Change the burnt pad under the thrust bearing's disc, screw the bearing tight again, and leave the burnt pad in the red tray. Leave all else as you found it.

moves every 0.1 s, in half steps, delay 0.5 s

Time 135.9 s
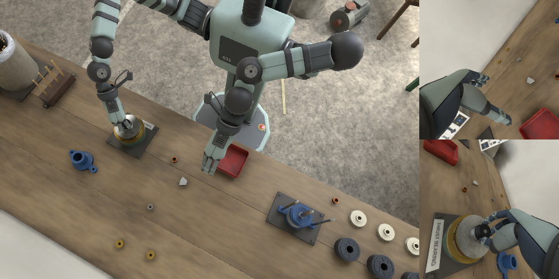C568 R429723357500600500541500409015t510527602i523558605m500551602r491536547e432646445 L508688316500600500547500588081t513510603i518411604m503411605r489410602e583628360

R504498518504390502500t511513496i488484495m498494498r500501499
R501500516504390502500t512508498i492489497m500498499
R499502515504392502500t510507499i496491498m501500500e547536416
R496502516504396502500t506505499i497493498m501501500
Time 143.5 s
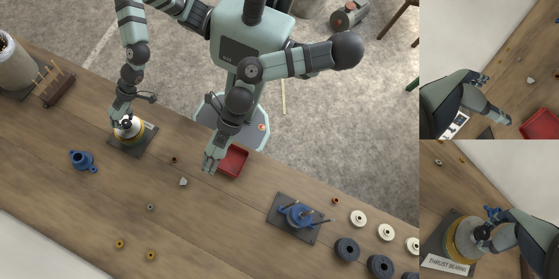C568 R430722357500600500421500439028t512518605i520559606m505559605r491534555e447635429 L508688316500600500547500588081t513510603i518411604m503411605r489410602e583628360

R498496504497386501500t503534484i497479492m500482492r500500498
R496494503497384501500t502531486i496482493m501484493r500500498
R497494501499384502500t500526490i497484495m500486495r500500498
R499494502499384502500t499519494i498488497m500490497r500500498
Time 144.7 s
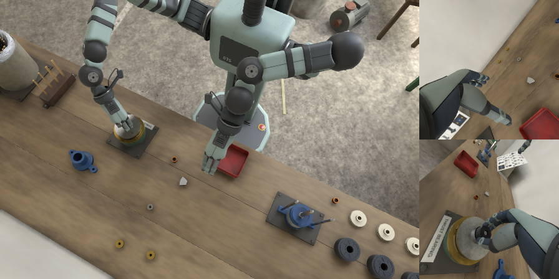C568 R430722357500600501567501425023t514522604i520557606m505558605r491534549e431648441 L508688316500600500547501588081t513510603i518411604m503411605r489410602e583628360

R501500503499384502500t501516496i499491498m500491497r500501499
R501500503500390500500t500509498i499494499m500494499e550528427
R501500503500410500500t500503500i500498500m500498500r500499500
R501500503500434500500t500501500i500501500m500500499
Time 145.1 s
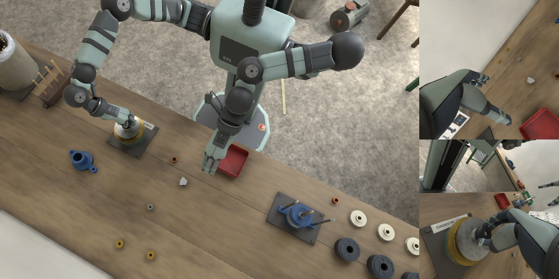C568 R430722357500600500599500510022t512522604i520556606m505558605r491535548e438654415 L508688316500600500547501588081t513510603i518411604m503411605r489410602e583628360

R500500504500464500500t500500499m500501500
Ri500501500m500501500
Rt499500500i500501500m500501500
Rt500498500i500503500m500503500
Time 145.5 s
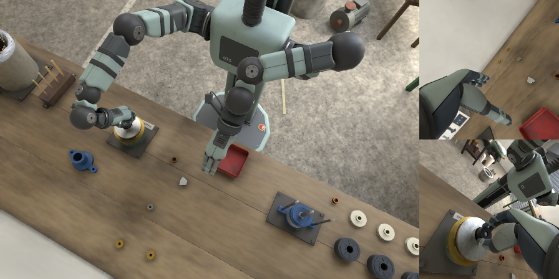C568 R430721357500600500569500572023t512521604i520556606m505557605r491536547e445658403 L508688316500600500547501588081t513510603i518411604m503411605r489410602e583628360

Rt500495500i500507500m500506500r500500502
Rt500494500r500499505
R504500502t500497500m500502500
Rr500499505
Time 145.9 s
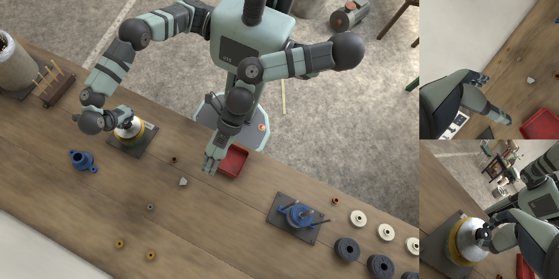C568 R430722357501600500551500586026t512519604i520557606m505559605r491535548e450659399 L508688316500600500547500588081t513510603i518411604m503411605r489410602e583628360

hold
R503498504r500500503
hold
hold
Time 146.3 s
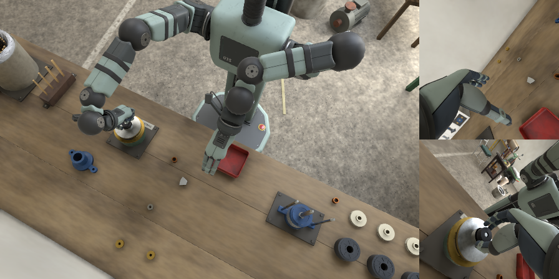C568 R430722357501600500551500586037t512514604i520564606m505564605r491534552e450659399 L508688316500600500547501588081t513510603i518411604m503411605r489410602e583628360

R502498501499516502500
R502498501500536500500
R503498504500570500500
R503498504500598500500
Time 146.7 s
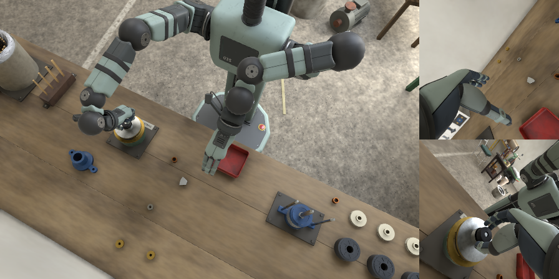C568 R430722357501600500551500586037t512514604i520564606m505564605r492534555e450658399 L508688316500600500547501588081t513510603i518411604m503411605r489410602e583628360

R501496503500612500500
R501496503500614500500
R503496504500614500500
R504496502500614500500
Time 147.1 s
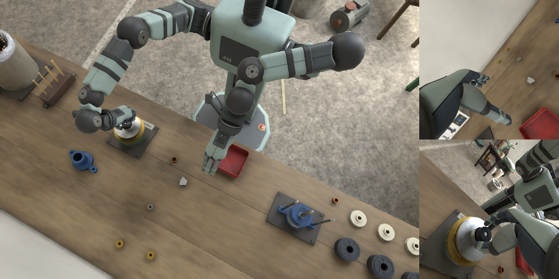C568 R431722357500600500572500570037t512514604i520564606m505564605r491534556e446658402 L509688316499600500547500588081t513510603i518411604m503411605r489410602e583628360

R502496501498614499500
R502496501498614499500e470492601
R502498501500614500500
R503498499500614500500
